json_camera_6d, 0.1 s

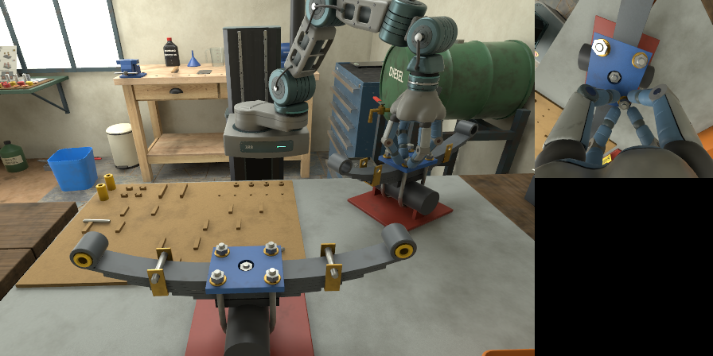R 329 -49 768, 2 89 46, 3 46 -89, 24, tips 0 -22 157, 22 0 157, 0 21 157, -22 0 157. Base. Camera 487, -2 -89 -46
{"arm": {"position": [0.329, -0.049, 0.768], "rotation": [0.999, -0.035, 0.018, 0.032, 0.462, -0.886], "gripper": 0.024, "thumb": [0.000, -0.022, 0.157], "index": [0.022, 0.000, 0.157], "middle": [0.000, 0.021, 0.157], "ring": [-0.022, 0.000, 0.157]}, "base": [0.000, 0.000, 0.000]}

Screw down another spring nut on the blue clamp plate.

{"arm": {"position": [0.329, -0.049, 0.767], "rotation": [0.880, -0.237, 0.412, 0.475, 0.400, -0.784], "gripper": 0.024, "thumb": [0.000, -0.021, 0.157], "index": [0.021, 0.000, 0.157], "middle": [0.000, 0.021, 0.157], "ring": [-0.022, 0.000, 0.157]}, "base": [0.000, 0.000, 0.000]}
